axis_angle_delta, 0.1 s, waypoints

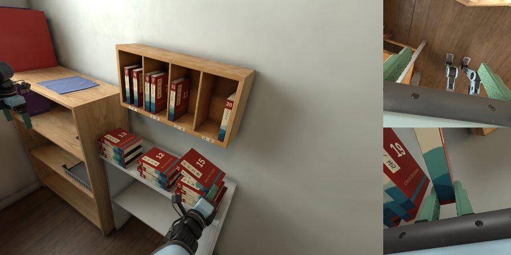R 584 -597 166, 99 -16 -2, -3 -30 95, 23. L 505 248 222, 0 0 -100, 0 -100 0, 110. Base. Camera 129 -628 685, 82 25 -52, 36 -93 12

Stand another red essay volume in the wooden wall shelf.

right position: 0.7 6.1 5.1; rotation: 0.99 -0.17 0.01 26.0; gripper: 0.0
left position: 0.0 0.0 0.0
base: 0.0 0.0 0.0
